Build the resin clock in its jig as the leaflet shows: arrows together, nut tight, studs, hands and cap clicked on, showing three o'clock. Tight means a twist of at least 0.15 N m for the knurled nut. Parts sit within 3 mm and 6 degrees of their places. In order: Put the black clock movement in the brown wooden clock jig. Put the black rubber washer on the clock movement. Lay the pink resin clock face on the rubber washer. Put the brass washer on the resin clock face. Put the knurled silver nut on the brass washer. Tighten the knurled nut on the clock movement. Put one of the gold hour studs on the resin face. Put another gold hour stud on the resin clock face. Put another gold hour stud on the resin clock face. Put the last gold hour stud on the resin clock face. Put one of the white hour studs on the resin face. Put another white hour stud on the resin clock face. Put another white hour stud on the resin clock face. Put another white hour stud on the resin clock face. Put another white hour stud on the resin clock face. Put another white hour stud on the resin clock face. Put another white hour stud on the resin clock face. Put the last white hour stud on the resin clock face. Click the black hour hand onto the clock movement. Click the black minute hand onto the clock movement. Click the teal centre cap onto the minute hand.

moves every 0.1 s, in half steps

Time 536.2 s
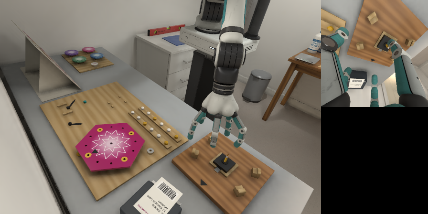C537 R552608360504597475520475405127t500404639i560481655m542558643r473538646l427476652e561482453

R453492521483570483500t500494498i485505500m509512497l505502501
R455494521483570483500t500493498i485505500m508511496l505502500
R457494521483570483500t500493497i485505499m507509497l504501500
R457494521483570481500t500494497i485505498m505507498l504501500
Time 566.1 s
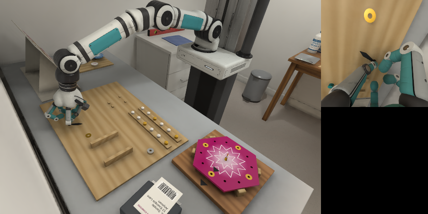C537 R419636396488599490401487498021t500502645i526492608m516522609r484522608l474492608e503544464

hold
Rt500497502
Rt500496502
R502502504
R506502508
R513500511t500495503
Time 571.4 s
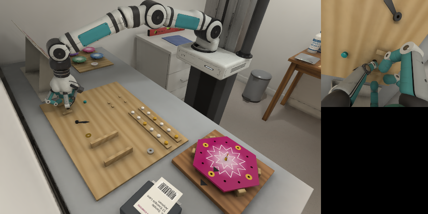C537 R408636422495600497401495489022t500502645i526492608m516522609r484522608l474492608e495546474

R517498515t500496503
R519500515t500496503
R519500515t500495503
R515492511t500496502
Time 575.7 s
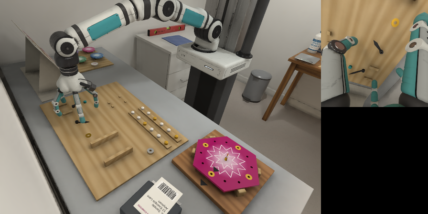C537 R426624406500600500402500480124t500428647i612464630m541556647r459556647l390464632e504536467

Rt500507500m493491500r507491500
Rt500507500m493491500r507491500
Rt500508500m494491500r507491500
Rt500508500m493491500r507491500
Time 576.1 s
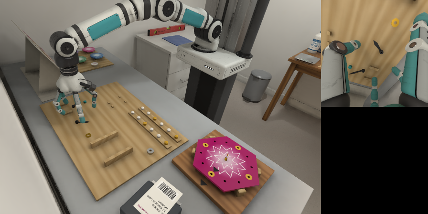C537 R426624406500600500402500480100t500437647i612464630m533545647r468545647l390464632e504536467

Rt500508500m493491500r507491500
Rt500508500m493490498r507490498
Rt500509500m493490494r507490494
Rt500510500m493490490r507490490
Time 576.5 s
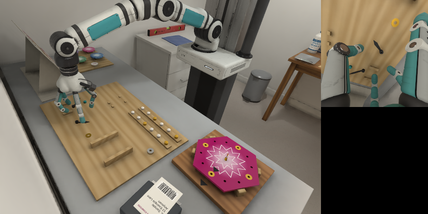C537 R426624406500600500402500480072t500448647i612464630m524533643r477533643l390464632e504536467

Rt500510499m494491488r506491488
Rt500511495m494492492r506492492
Rt500511492m494492496r506492496
Rt500511489m498497499r502497499
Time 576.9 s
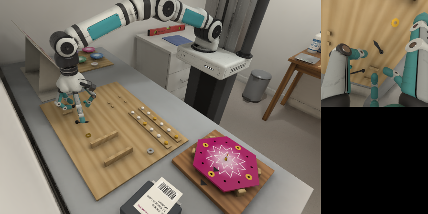C537 R426624406500600500402500480046t500462640i612464630m516522633r484522633l390464632e504536467

Rt500510490m498497499r502497499
Rt500510494m498497499r502498499
Rt500508498
Rt500498502m499499499r501499499
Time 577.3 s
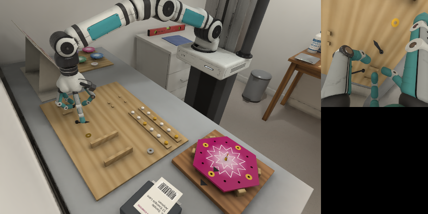C537 R426624406500600500402500480034t500474633i612464630m514520632r486520632l390464632e504536467

Rt500496501i498500501m498498499r502497499l500500499
Rt500496499i501500499m500500501r500499500l498499498
Rt500503499m500500501l497499497
R502498500t500504499m502502501r498502501
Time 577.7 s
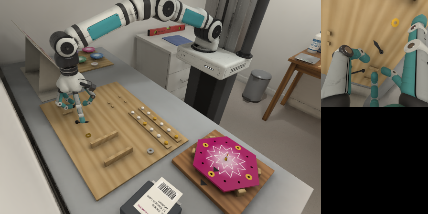C537 R426624406500600500402500480035t500471633i610465632m514519633r486519632l390464632e504536467

Rt500505498i502499498m499498499r501499499l498499498
R504500500t500502500i502499498m500499500r500500501l497499497
R504500500t500501500r500499500
R504500498500498500500t500503499i500500499m499498499r501498499l499500499
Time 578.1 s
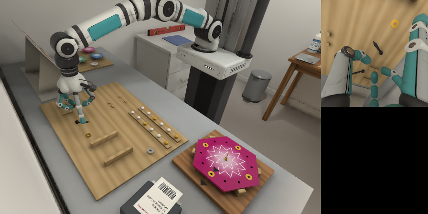C537 R426624405500600500402500480032t500474633i611464631m514519633r486519632l390464632e504536467

R506500496t500501500i502499498m500501500r500500499l497499497
R506502496t500501500i503499497r500501500
R506502494498498500500
R508502494i502499498
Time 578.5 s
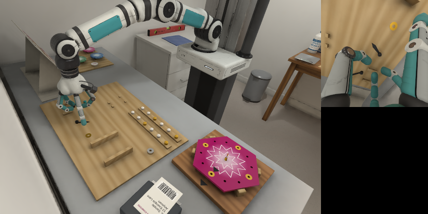C537 R427625403500600500402500478032t500476632i612464630m514519632r486519632l389464631e504537466

R510500493l497499497
R510500491500498500500
R508502492
R508504492500498500500
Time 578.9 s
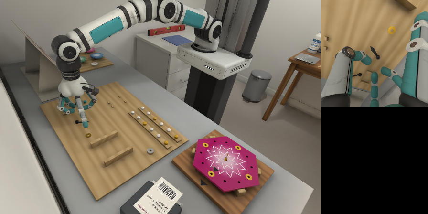C537 R429626401500600500403500477032t500476632i613463629m514520632r486519632l388464630e505537465

R510504491500498500500
R511502489500498500500
R511502487500496500500
R511504487
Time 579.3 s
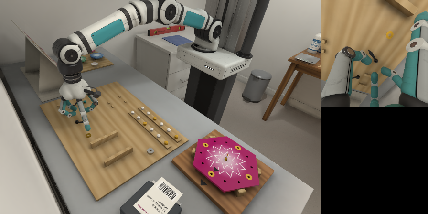C537 R431627398500600500403500475032t500476632i613463629m514520632r486519632l388464630e506539463

R511504487
R511504487500498500500
R511506485500496500500
R511506485498496500500
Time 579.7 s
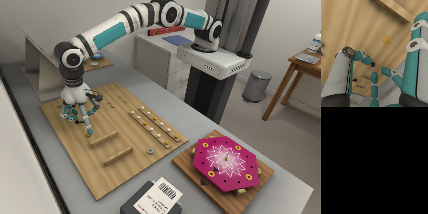C537 R433629395500600501404500473032t500476632i613463629m514520632r486519632l388464630e506540461

R511504487498496500500
R513502487
R513504485500498500500
R511504485500496500500
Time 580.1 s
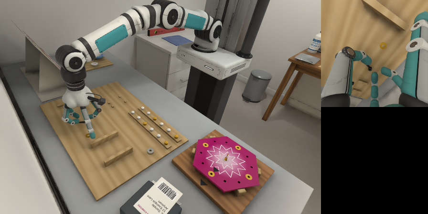C537 R435630391500600500404500471032t500476632i613463629m514520632r486519632l388464630e507542460

R511506487
R511506489500498500500
R511502487500498500500
R509502487500496500500
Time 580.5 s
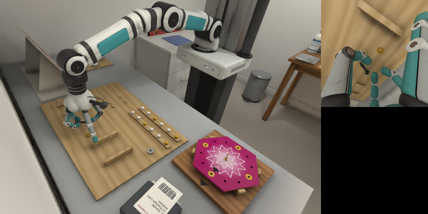C537 R438631388500600500405500469032t500476632i613463629m514520632r486519632l388464630e508544458

R509504489
R510504491
R510502493498498500500
R508502494
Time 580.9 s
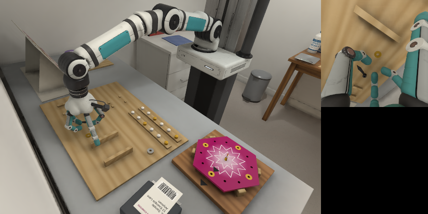C537 R440632385500600500405500467032t500476632i613463629m514520632r486519632l388464630e509546457

R508500494500498500500
R506500494500498500500
R506502496
R506502496
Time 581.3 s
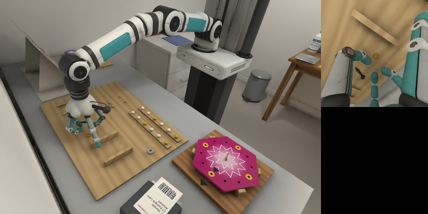C537 R441633384500600500406500467032t500476632i613463629m514520632r486519632l388464630e509547456

R506500496500498500500
R506500498
R504500500
R502498500
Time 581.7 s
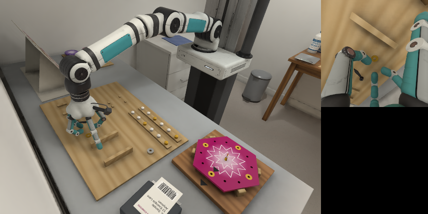C537 R441633382500600500406500466032t500476632i613463629m514520632r486519632l388464630e510548455

R502498500
hold
R502498502
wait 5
R500498506
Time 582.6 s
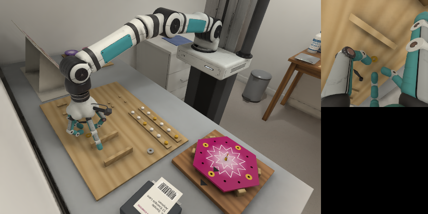C537 R442633382500600500406500466032t500476632i613463629m514520632r486519632l388464630e510549455

hold
hold
hold
R500510504
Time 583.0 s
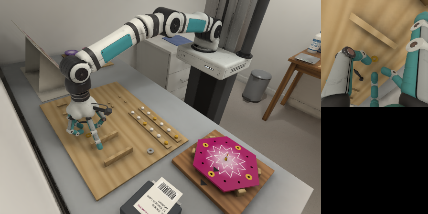C537 R442634382500600500406500466032t500476632i613463629m514520632r486519632l388464630e510548455

R500522504
R502532504
R502534502
R502530502
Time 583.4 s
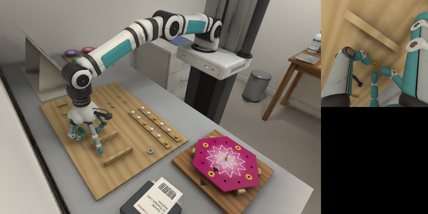C537 R442640382500600500406500466032t500476632i613463629m514520632r486519632l388464630e509552455

R500520502
hold
Rt500500501r500500501
hold
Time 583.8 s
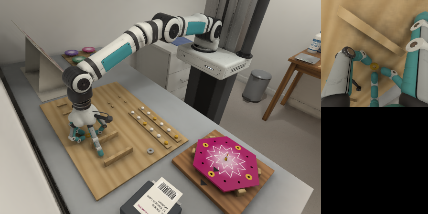C537 R442642382500600500406500466031t500476632i613463629m514519632r486519632l388464630e509554454

hold
Rt500503501m499498501r501498501l499500499
Rt500504501m498497501r503496501
Rt500504500m497496500
Rt500504500m497496500r503496500
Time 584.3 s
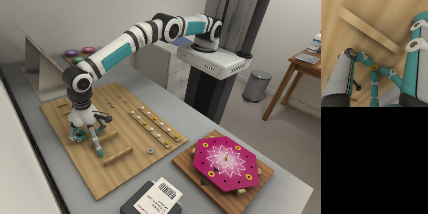C537 R441642382499600500406500466023t500480632i613463629m512516632r489516632l389464631e509554454

Rt500504500m497496500r503496500
Rt500504501m497497501
Rt500504501m498497501r503497501
Rt500499500m500500501r500500501
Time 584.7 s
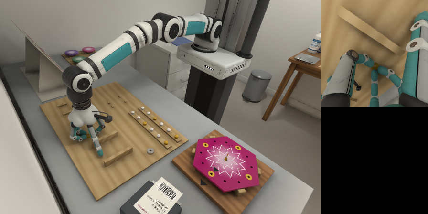C537 R441642382499600500406499466016t500484633i613463629m509513633r491513633l389464631e509554454

Rt500501498i499501501m499498498r501498498l499499499
Rt500502497i495502504m498498497r502498497l502501502
Ri493502506l505501504
Rt500503499i494502505m498498499l506502505
Ri494502505l506502505
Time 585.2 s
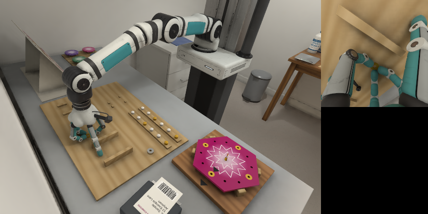C537 R441642382500600500406500466016t500484632i609465633m510513632r491513632l392465633e509554454

Ri494502505l506502505
hold
hold
R502500504t500503498i494502505
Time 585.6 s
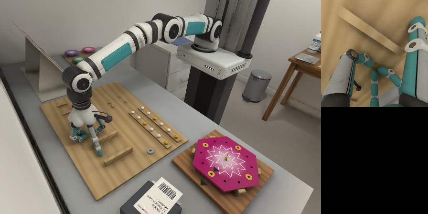C537 R441642382500600500406500466016t500484632i608465634m510513632r491513632l393466634e509554454

R502494504
R500488504
R500482504
R500478504
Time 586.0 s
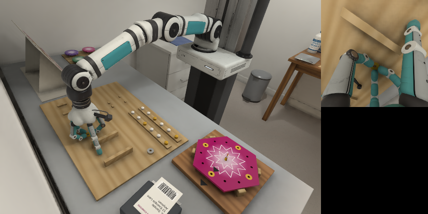C537 R442640382500600500406500466016t500484632i603467638m510513633r491513632l397467638e509552455

R502476502
R502476502
R500480504
R500488504
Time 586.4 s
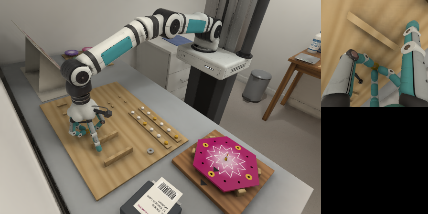C537 R442636382500600500406500466016t500484632i602467638m510513633r491513632l397467638e510549455

hold
hold
hold
R504488504
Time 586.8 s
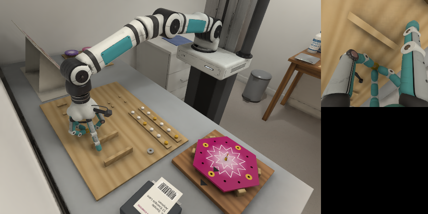C537 R442635382500600500406500466016t500484632i602467638m510513633r491513632l397467638e510549455

R510480501
R532480496m497497497r501497499
R556486491
R581486485
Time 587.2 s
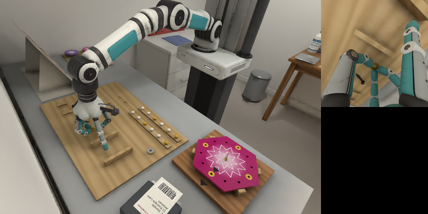C537 R450632380500600500406500466016t500484632i602467638m509513632r490513633l397467638e513541455

R597486482
R605484480
R605484480
R605484482500498498500
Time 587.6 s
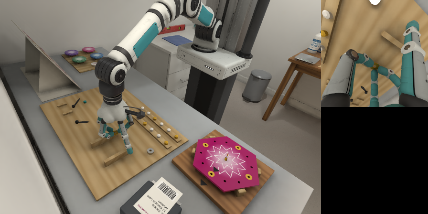C537 R472629376499600500406499466016t500484632i602467638m509513632r490513633l397467638e524527453

R605486482
R605486480
R605486480
R605484480
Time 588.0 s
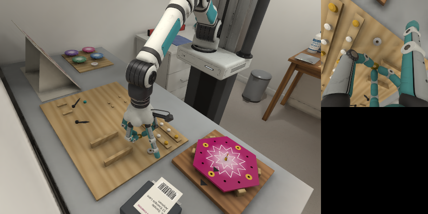C537 R495627371500600500406500465016t500484632i602467638m509513632r490513633l397467638e535518452

R603484480
R603484480
R605486482
R605486480m499497498r502498498
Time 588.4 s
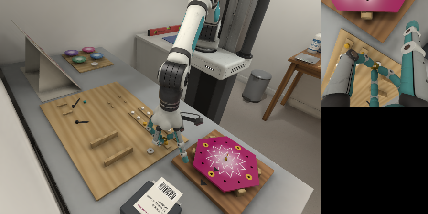C537 R517624366500600500406500465016t500484632i602467638m509513632r490513633l397467638e545514451

R605486480
R605484480
R605486482
R605486482
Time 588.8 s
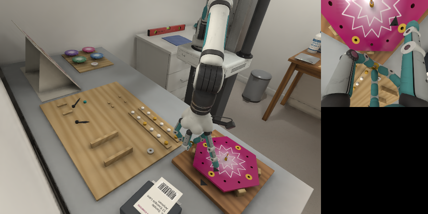C537 R540622361500600500406500465016t500484632i602467638m510513632r491513632l397467638e555511450

R605484480
R603484480
R599486482
R583492485
